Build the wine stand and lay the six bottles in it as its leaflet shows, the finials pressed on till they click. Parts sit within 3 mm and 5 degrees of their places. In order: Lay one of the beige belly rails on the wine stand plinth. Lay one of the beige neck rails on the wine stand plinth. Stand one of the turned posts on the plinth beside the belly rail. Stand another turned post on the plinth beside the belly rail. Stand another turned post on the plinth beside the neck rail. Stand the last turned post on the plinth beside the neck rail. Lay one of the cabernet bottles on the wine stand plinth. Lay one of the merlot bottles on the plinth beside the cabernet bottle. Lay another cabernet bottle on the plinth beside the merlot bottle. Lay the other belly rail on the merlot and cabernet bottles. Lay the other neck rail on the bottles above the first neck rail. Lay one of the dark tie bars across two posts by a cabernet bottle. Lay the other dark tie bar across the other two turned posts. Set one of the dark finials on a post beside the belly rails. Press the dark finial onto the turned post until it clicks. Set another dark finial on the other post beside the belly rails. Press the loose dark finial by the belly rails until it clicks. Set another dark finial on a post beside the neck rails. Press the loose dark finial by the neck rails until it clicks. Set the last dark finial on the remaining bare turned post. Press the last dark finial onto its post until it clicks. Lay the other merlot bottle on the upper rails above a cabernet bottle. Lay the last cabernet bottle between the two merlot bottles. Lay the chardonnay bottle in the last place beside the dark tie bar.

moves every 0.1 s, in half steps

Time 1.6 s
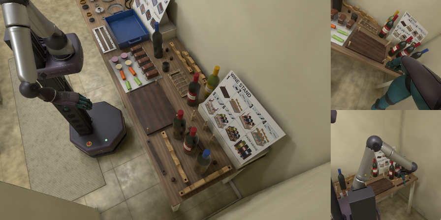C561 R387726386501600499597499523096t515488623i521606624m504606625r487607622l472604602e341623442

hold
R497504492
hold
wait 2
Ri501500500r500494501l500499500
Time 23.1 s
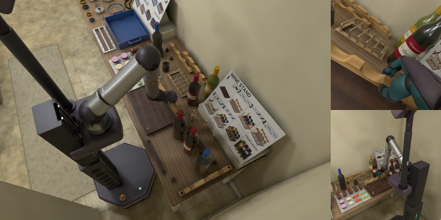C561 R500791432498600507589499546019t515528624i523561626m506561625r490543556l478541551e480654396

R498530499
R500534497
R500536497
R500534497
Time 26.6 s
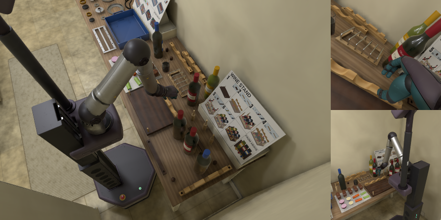C561 R500777432498600507588498547036t515521625i524572626m507572625r490540566l478539560e469641392

R500466497
hold
hold
hold
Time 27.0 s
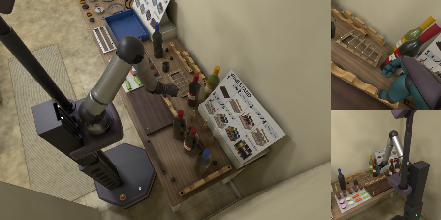C561 R500773432498600507588499547036t515521625i524572626m507572625r490540566l478539560e466638390

hold
B500504500
B500514500
B499528500
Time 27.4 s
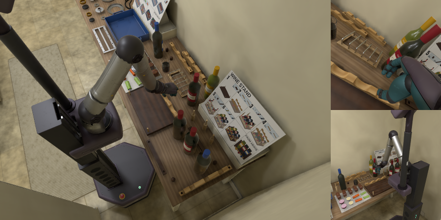C561 R499773435498600507588499547036t515521625i524572626m507572625r490540566l478539560e465637392

B498542501
B498552501
B498557501
B498556500
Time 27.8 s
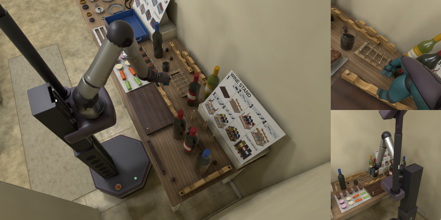C561 R487773456498600507588499547036t515521625i524572626m507572625r490540566l478539560e454637411

B498551500
B499542500
B499530501
B500516501
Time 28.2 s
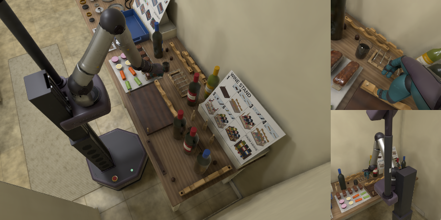C561 R479773471498600507588499547036t515521625i524572626m507572625r490540566l478539560e446637427

hold
hold
hold
hold
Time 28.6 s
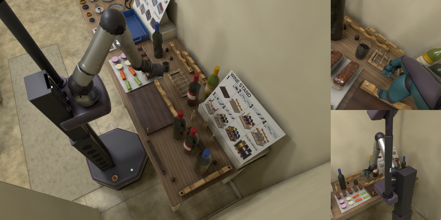C561 R480773470498600507588499547036t515521625i524572626m507572625r490540566l478539560e445637428

hold
hold
hold
R501496498
R508484506t500499500i500502500m500502500
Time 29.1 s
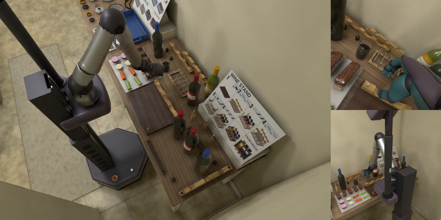C561 R479773471498600507588499547036t515521625i524572626m507572625r490540566l478539560e445637429

R521472515501500498500
R547460534502502497500
R571458552504502495500
R591462569503502492500
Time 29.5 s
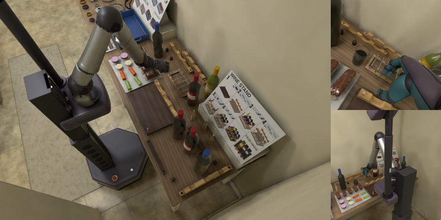C561 R486768476499600508588497547039t515520625i524574626m507574625r490540566l478539560e442636430

R599470577503502492500
R603480583503500492500
R605488584503500492500
R603498583501500491500
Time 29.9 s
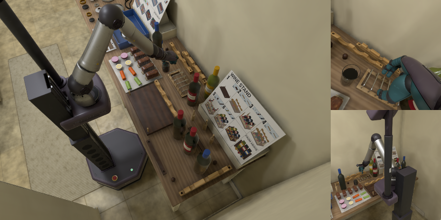C561 R503764489503600509588493546039t515520625i524574626m507574625r490540566l478539560e443640438

R604506581500500490500
R603514583500500490500
R603524583500500490500
R600534580501502488500
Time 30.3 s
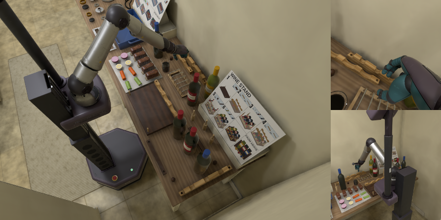C561 R521766503508599509588489546039t515520625i524574626m507574625r490540566l478539560e445651451

R598546576502504487500
R591560572502504484500
R583570563502506484500
R560568546502504487500
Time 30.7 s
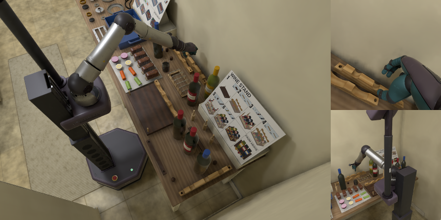C561 R537775516515598509588483545039t515520625i524574626m507574625r490540566l478539560e448671464

R539558531503502490500
R519538514
hold
hold
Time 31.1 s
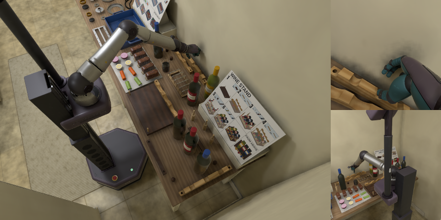C561 R542783520519598510587479544039t515520625i524574626m507574625r490540566l478539560e448682469

hold
hold
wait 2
R499498494
R500498493
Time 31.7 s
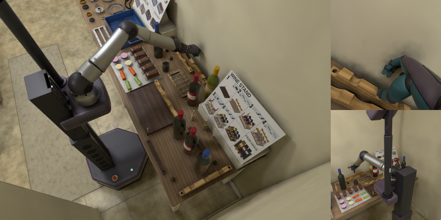C561 R542783520520598510587478544039t515520625i524574626m507574625r490540566l478539560e449683469

hold
hold
hold
hold
R498518499500502500500
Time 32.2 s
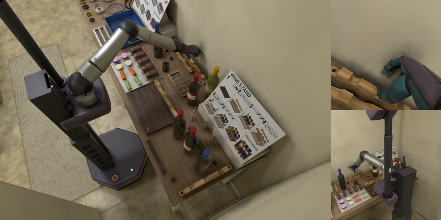C561 R543783520520598510587478544039t515520625i524574626m507574625r490540566l478539560e449682468

R498542499
R498570499
R500582497
R501576496
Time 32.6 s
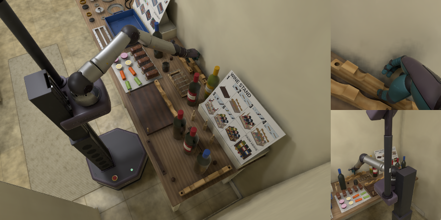C561 R543794520519598509588478543039t515520625i524574626m507574625r490540566l478539560e450690470

R498558496
R500534497
hold
hold
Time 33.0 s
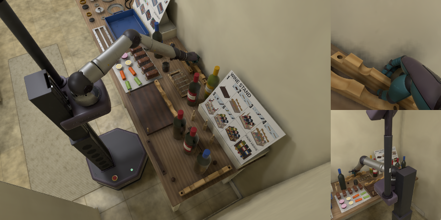C561 R543800520520598509588478543039t515520625i524574626m507574625r490540566l478539560e451697470

hold
hold
hold
hold
R497498498
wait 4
Rt500507500i500493500m500495500
hold
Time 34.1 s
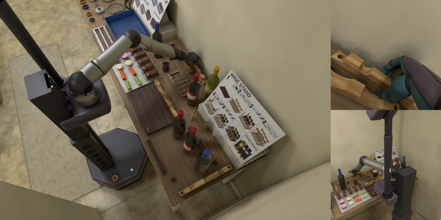C561 R543801520520598509588478543036t515522625i524572626m507573625r490540566l478539560e450697470

Rt500507500i500493500m500495500
Rt500506500i500493500m500495500
Rt500506499i500493499m500495500
Rt500500499i499497499m500495500
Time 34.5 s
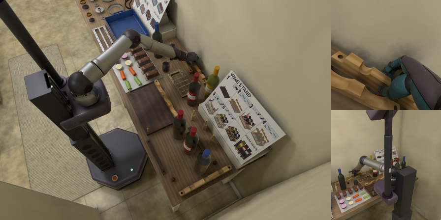C561 R543801520520598509588478543022t515528625i525564626m507566625r490540566l478539560e450697470

Rm500495500
Rt501510498i499495499m500498499l501500499
Rt502518496i499492498m499496498r500500497l501500497
Rt502523493i499489497m499493496
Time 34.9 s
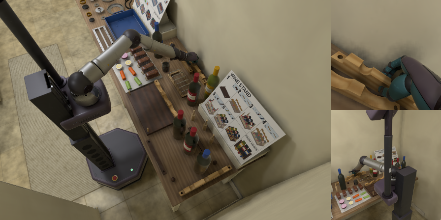C561 R543801520520598509588478543020t515529625i524564626m506564626r490540565l479539558e450697470

R500496497r500500497l500500497
Rt502520494r500500497l500500498
Rr500500497l501500498
Rr500500497l501501498
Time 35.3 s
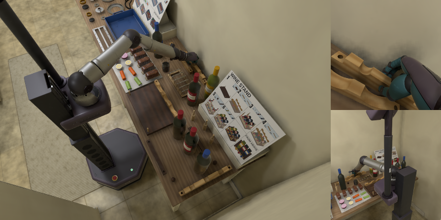C561 R543801520519598509588478543019t515529625i525563626m506564625r490540561l479540555e450697470

hold
Rr500501497l500500498
R500494497
R500480497l500501498
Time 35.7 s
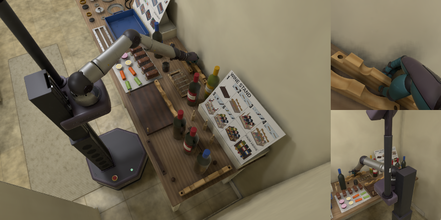C561 R543800520519598509588478543019t515529625i525563626m506564625r491541557l479540552e450697470

R498460496
R496440495500502500500r499501499l500501499
R491422491499506502500
R478410479499518504500
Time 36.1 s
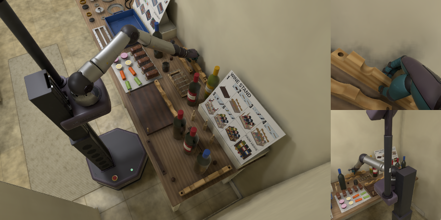C561 R542791519519598509589479541019t515529625i525563626m506564625r490542556l479541551e449691470

R463402466499530509500t501520494r500502499
R453402456497540510500
R449406451497546510500
R449414448496550509500
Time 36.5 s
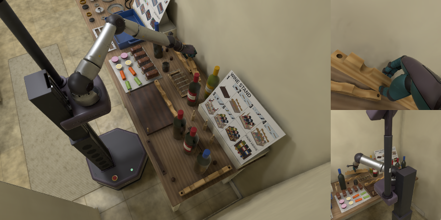C561 R534777513515599505596485521019t514529625i525563626m506564625r490543556l478541551e432682479

R449420448496550509500e381520552
R450428446496550509500
R448436445496550509500
R448442442496550509500
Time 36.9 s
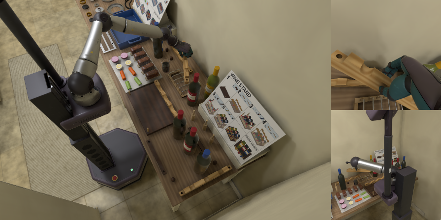C561 R526765504510600499599490494019t514529625i525563626m506564625r490543556l478541551e414683486

R448450442494550508500
R448456440495550506500
R449462438494550505500t503520494
R450468436494552505500
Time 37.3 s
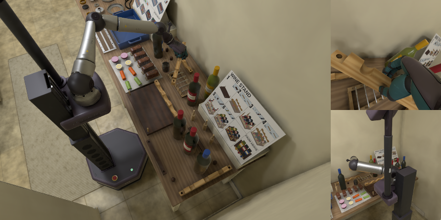C561 R517759495505600495594493467019t514529625i525563626m506564625r490543556l478541551e404685488

R450470436494552505500
R450474436494550505500
R449476433494550505500
R449480433494550505500e482516504
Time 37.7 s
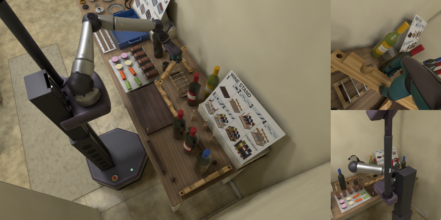C561 R509755485501600492581495442019t514529625i525563626m506564625r490543556l478541551e399686489

R449482433494550505500e486520505
R449484433494550505500e492516504
R449486433494550505500
R451488432494550505500
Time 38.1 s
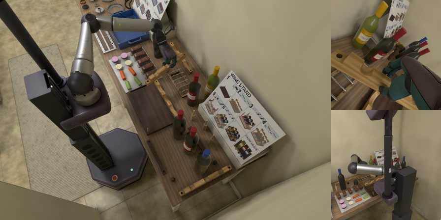C561 R501752474496599490561494421019t514529625i525563626m506564625r490543556l478541551e397688489

R451490432493550502500
R451492432493550502500
R451494432493550502500
R452496433495550504500
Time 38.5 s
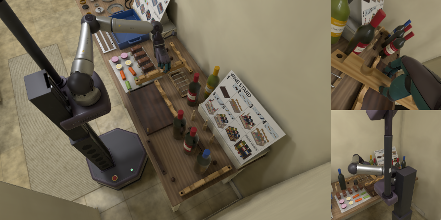C561 R493751464492599488537492407019t514529625i525563626m506564625r490543556l478541551e396689490

R452498433495550504500e513516502
R451500435495550504500e513518502
R451502435493550502500e516516502
R453506436493548502500t504521494
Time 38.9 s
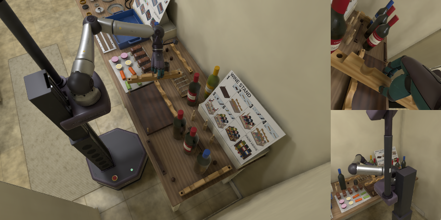C561 R485752453487599489509490401019t514529625i525563626m506564625r490543556l478541551e398691490

R453508436493548502500
R454512437493550502500
R453514436494550501500
R454516437494550501500
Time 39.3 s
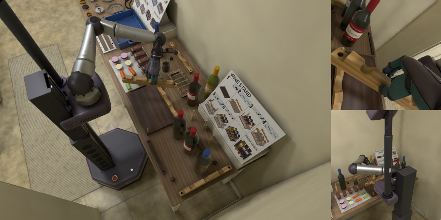C561 R477754443484598489481486403019t515529625i525563626m506564625r490543556l478541551e401693490

R453518439494548501500e526518499
R453520439493550500500e527528500
R455524440493548500500e531526498
R455528440493550500500e534524498
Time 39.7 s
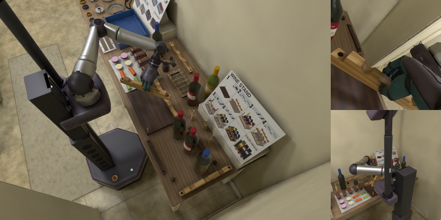C561 R469758433481598490455483412019t515529625i525563626m506564625r490543556l478541551e405696490

R455532440493550500500e541524495
R455532440493548500500e542526493
R455534440493548500500e542526493
R455536440494548498500e547528490
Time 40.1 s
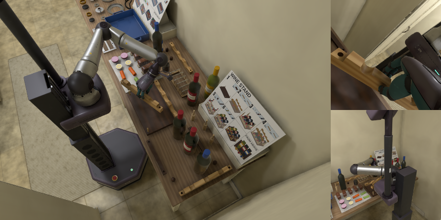C561 R462764424479598492432480429019t515529625i525563626m506564625r490543556l478541551e412700489

R454540441494550498500e550530489
R455546443494548498500
R458550445494546498500e557516482
R469554458496534499500e553500484
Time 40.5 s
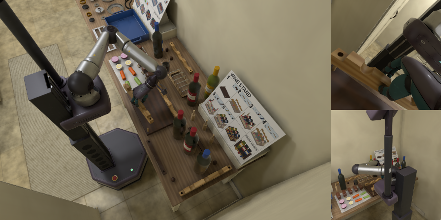C561 R455772415479598494416479451019t515529625i525563626m506564625r490543556l478541551e420705487

R480552473497520500500t502520493i497489496e542498486
R491536489e521504491
R496518495
hold
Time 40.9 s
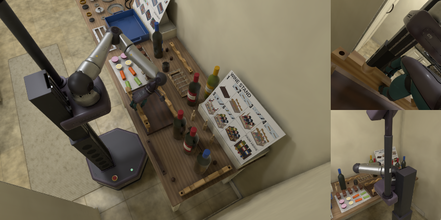C561 R453778413478597494413478456019t515529625i523563625m506564625r490543556l478541551e425705485

hold
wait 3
R500500497504502501500
R498500496508502499500
R499504494511504498500
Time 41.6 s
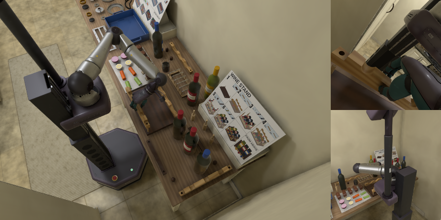C561 R453778413478598496413479456019t515529625i523563625m506564625r490543556l478541551e426705485

R500506493514504498500t501520494i499489497
R500508493514502498500
R499508494514502498500
hold
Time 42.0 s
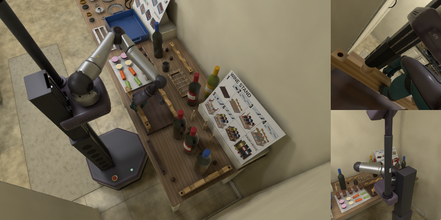C561 R454780413479598503412483456019t514529625i524563626m506564625r490543556l478541551e429703484

hold
hold
hold
R501504496500502500500
R501512496497506500500
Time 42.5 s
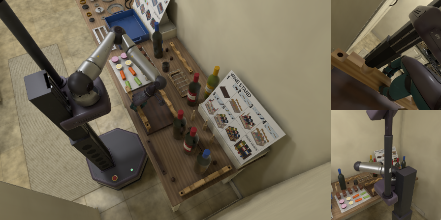C561 R454780413480598505411484456019t514529625i524563626m506564625r490543556l478541551e430703483

R501516496
R501516496
R500514497
R500512497
